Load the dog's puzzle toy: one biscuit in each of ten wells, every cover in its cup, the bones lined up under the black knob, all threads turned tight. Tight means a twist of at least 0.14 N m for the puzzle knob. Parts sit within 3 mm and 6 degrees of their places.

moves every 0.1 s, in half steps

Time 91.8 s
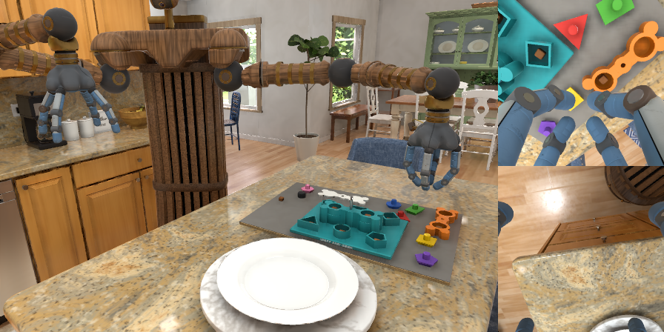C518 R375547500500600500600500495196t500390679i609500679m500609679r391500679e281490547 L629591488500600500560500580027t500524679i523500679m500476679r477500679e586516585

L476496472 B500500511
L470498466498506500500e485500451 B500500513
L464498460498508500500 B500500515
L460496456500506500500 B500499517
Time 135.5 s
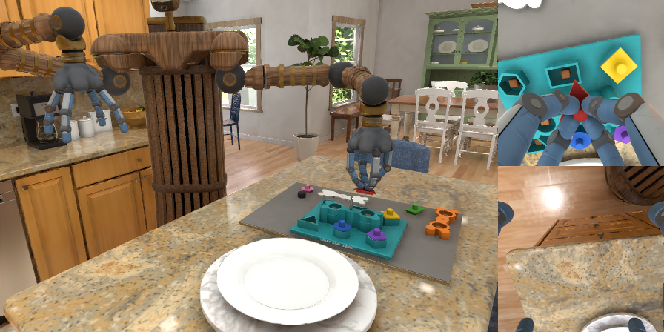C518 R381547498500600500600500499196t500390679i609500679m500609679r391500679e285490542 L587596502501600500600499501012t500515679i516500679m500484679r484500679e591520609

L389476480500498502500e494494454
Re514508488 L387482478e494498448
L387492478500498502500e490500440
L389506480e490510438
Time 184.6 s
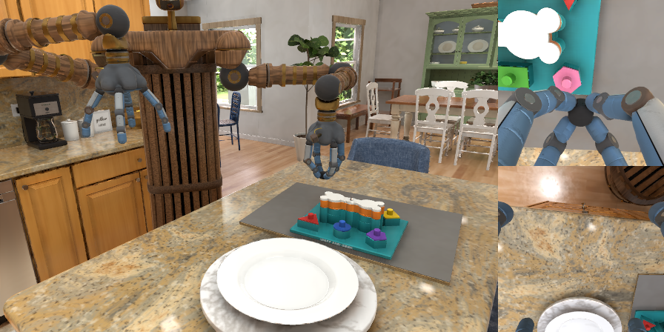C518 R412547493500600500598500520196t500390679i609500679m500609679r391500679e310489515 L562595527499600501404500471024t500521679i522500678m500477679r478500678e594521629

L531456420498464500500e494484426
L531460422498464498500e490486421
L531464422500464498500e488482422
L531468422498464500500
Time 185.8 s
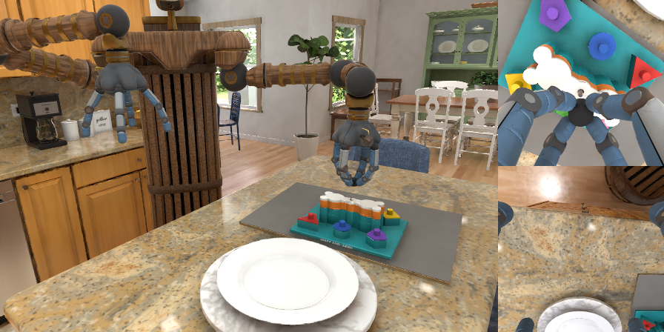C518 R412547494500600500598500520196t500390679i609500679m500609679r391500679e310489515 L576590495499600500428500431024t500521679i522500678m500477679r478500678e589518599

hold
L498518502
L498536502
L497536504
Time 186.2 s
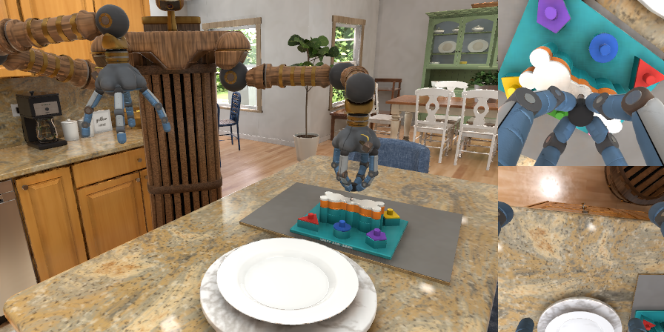C518 R412547493500600500598500520196t500390679i609500679m500609679r391500679e309489515 L576595494500600500427500431024t500521679i522500678m500477679r478500678e589520599

L495526503
L497516504
L498510502e496508489
L498508502e496506489
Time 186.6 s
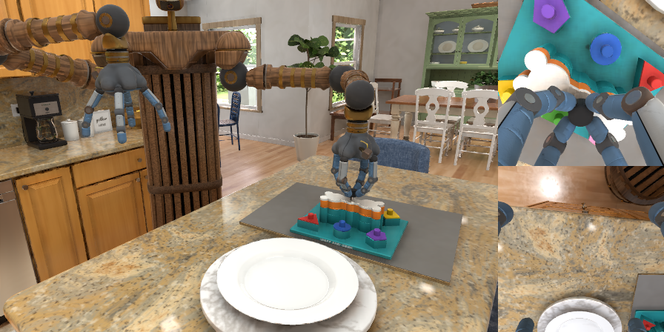C518 R412547493500600500598500520196t500390679i609500679m500609679r391500679e309489515 L576599495500600500427500431024t500521679i522500678m500477679r478500678e589523599

L496510501e495510485
L496510501e495512485
L498510502
L498510502
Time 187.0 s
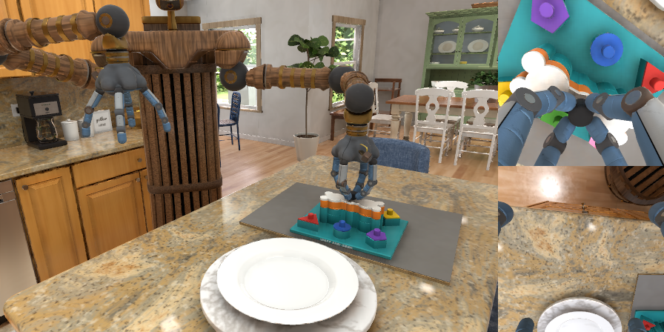C518 R412547494500600500598500520196t500390679i609500679m500609679r391500679e309489515 L576601495500600500427500431024t500521679i521500678m500477679r478500678e589523599

hold
hold
L496500501500540500500
L496500501500580500500e496506489
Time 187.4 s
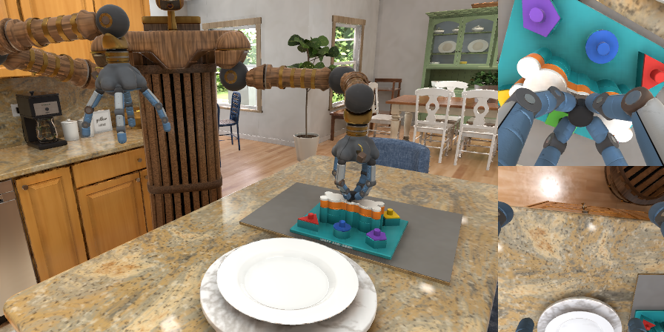C518 R412547494500600500598500520196t500390679i609500679m500609679r391500679e310489515 L576601495500600500415500447024t500521679i521499678m500477679r478500678e589524599

L496500501500596500500
L498500502500598500500e496504489
L498500500500598500500
L498500500500598500500e496500489
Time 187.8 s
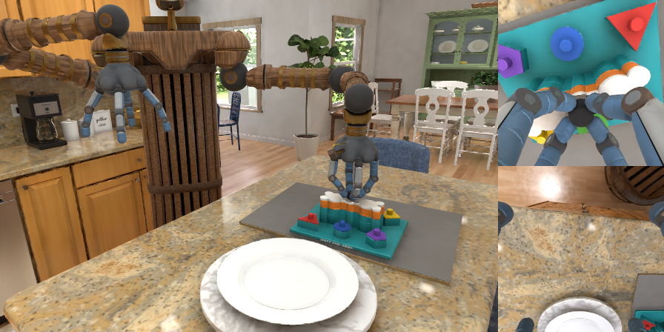C518 R412547494500600500598500520196t500390679i609500679m500609679r391500679e310489515 L576601495500600501401500517024t500521679i521499678m499477679r477500679e589523599

L498500500500598500500
L498498500500598500500e496502489
L498498500498598500500
L498500500498598500500e496508489
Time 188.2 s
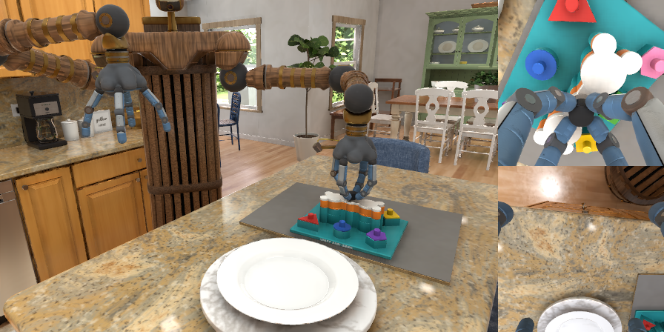C518 R412547494500600500598500520196t500390679i609500679m500609679r391500679e310490515 L576601495500600500438500579024t500521679i521500678m499478679r477501679e589523599

L498500500500598500500
L498500500500598500500e495500483
L498498500500598500500
L498498498500598500500e495506485
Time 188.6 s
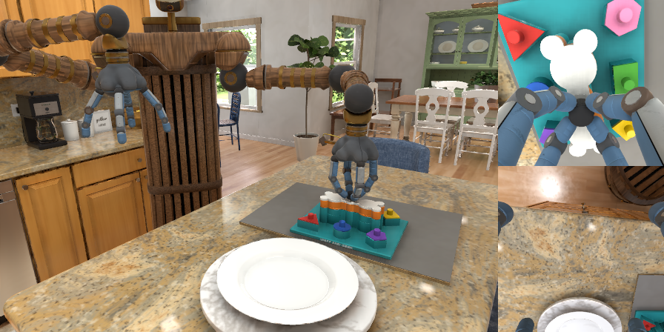C518 R412547493500600500598500520196t500390679i609500679m500609679r391500679e310490515 L576601495500600501507499600024t500522679i521500678m499478679r477501679e589522599

L498498498498598500500
L496498499498596500500e496500487
L496498499498596500500
L496498497500598500500e495506485
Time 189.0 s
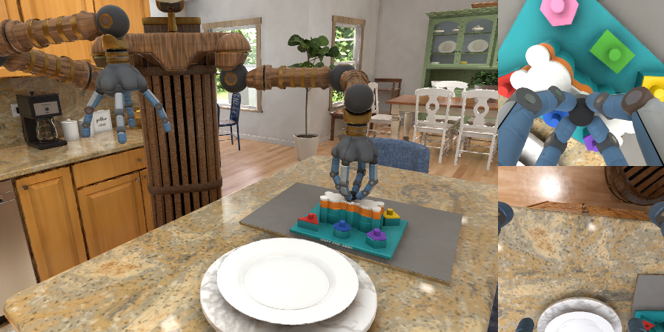C518 R412547494500600500598500520196t500390679i609500679m500609679r391500679e310490516 L576601495500600500571500570024t500522679i521500678m500478679r478501678e589522599

L496498497500598500500
L496498499498598500500e496506489
L496498499498598500500
L496498499498598500500e496500487
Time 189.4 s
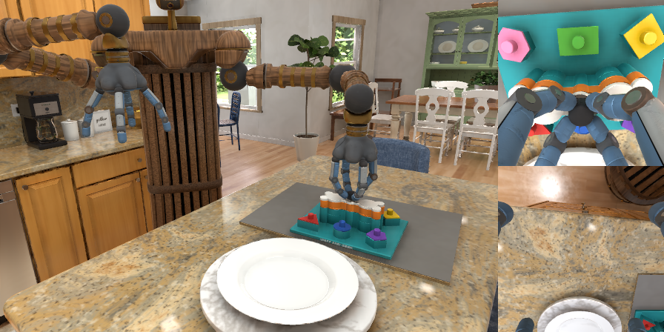C518 R412547494500600500598500520196t500390679i609500679m500609679r391500679e309489515 L576601495500600500600500504024t500522679i522500679m500478679r478501678e589522599

L496498499498598500500
L496498499498598500500
L496498499500598500500i483501490r517499491e495504483
L494498499500598500500
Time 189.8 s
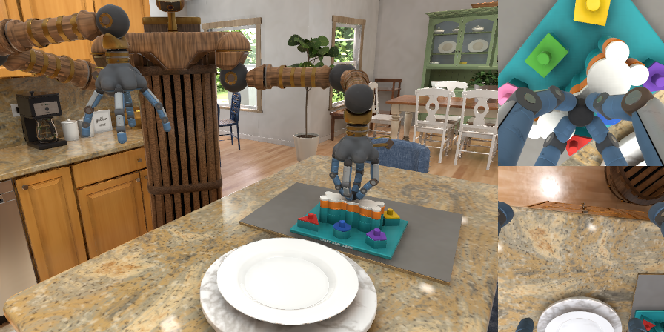C518 R412547494500600500598500520196t500390679i609500679m500609679r391500679e310490516 L576601495500600500577500436024t500521679i522500678m500478679r478500678e589522599

L494498499498598500500e496508489
L496498499498598500500t500490495i487500493m499514493r513499494
Re514500492 L496498499500598500500t500497498i495500498m499505498r504500498e494504487
L496498499500592500500t500501500i501500500m499500500r499500500
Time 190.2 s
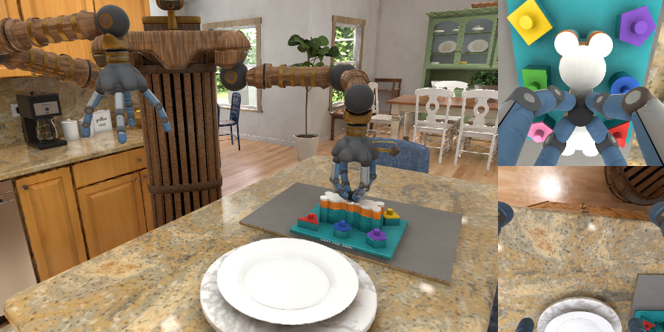C518 R412547494500600500598500520196t500390679i609500679m500609679r391500679e309489515 L576601495500600500515500401025t500522679i523500679m500477679r477500679e589522599

L496498499500556500500t500502500m500499500r499500500
L496498501498520500500t500502500i501501500m500499500r498500500
Lt500503500i502501500m500499499r498500500
Lt500506500i505501500m500496499r494500500
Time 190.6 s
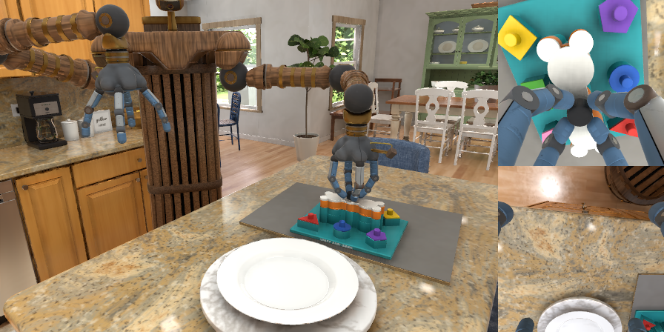C518 R412547493500600500598500520196t500390679i609500679m500609679r391500679e309489516 L576601495500600500498500400030t500524679i525500679m500474680r475500679e589522599

Lt500509500i510500500m500491499r492500500
L498498502500482500500t500507500i507500500e495498483
L498498502500444500500m500495500
L498498502500416500500m500499500
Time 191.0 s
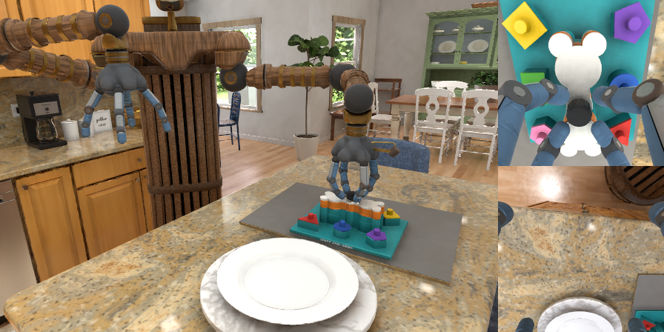C518 R412547493500600500598500520196t500390679i609500679m500609679r391500679e309489516 L576601494500600500526500403047t500533679i533500679m500466679r468500679e589521599

L497498504500408500500e496510489
L497498504500408500500e496504489
L496498501500408500500
L496500501500408500500e495504483
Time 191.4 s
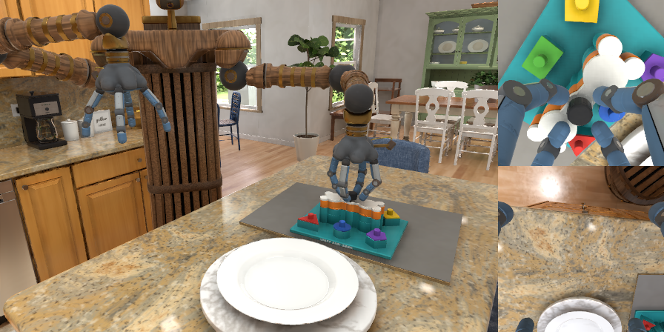C518 R412547494500600500598500520196t500390679i609500679m500609679r391500679e309488515 L576601495500600500582500443046t500533679i533500679m500467679r468500679e589522599

L498498502500408500500
L498496502500408500500
L498496502500406500500e496506489
L497500504500406500500
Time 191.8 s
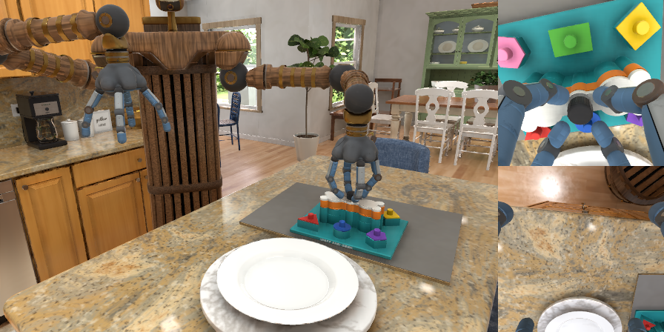C518 R412547493500600500598500520196t500390679i609500679m500609679r391500679e310489516 L576601495500600500600500501046t500533679i533500679m500467679r468500679e589522599

L498498502500408500500e495504483
L496500501500408500500
L496498501500408500500
L497498504500408500500e495504483
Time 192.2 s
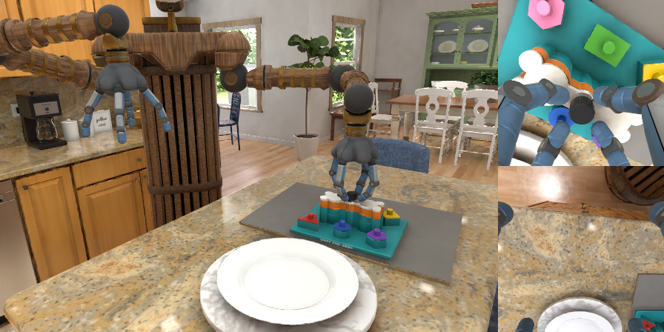C518 R412547493500600500598500520196t500390679i609500679m500609679r391500679e310489516 L576601494500600500576500565046t500533679i533500679m500467679r468500679e589522599

L497498504500408500500
L498496502500406500500
L498500502500406500500e495512485
L498498502500408500500
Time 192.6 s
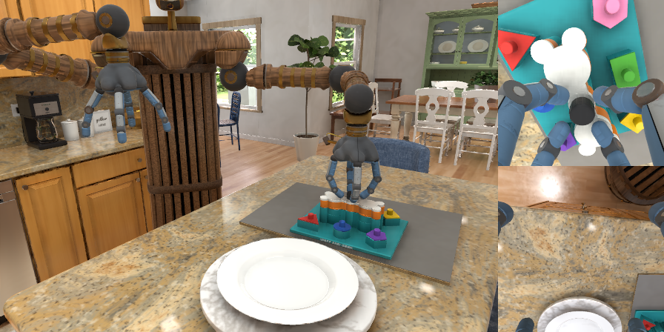C518 R412547493500600500598500520196t500390679i609500679m500609679r391500679e309489516 L576601495500600500515500599046t500533679i533500679m500467679r468500679e589523599

L496498501500408500500e496502489
L495500503500408500500
L498496502500408500500
L498496502500408500500e496506489
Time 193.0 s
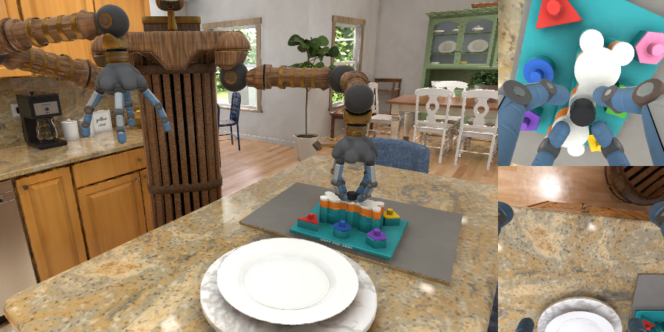C518 R412547493500600500598500520196t500390679i609500679m500609679r391500679e309489516 L576601495500600500440500580046t500533679i533500679m500467679r468500679e589523599

L498498502500408500500
L498498502500406500500e496506489
L498498502500406500500
L498498502500408500500e496508489
